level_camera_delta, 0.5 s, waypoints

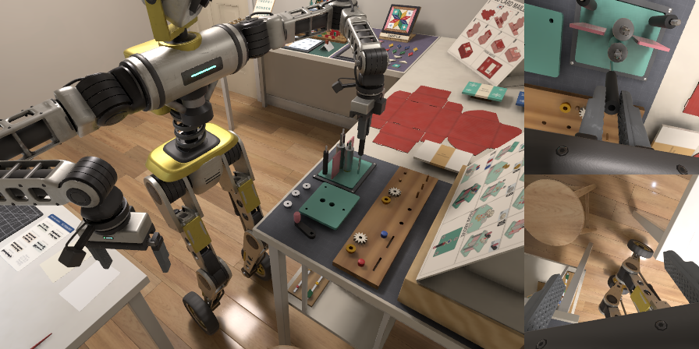R -284 519 371, 0 100 0, -99 0 12, 110. L 247 549 800, 0 100 0, 62 0 79, 15. Base. Camera 715, -5 65 76, 100 8 0

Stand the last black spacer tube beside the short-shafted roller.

R500500500 L500551499500500500485 B500500500
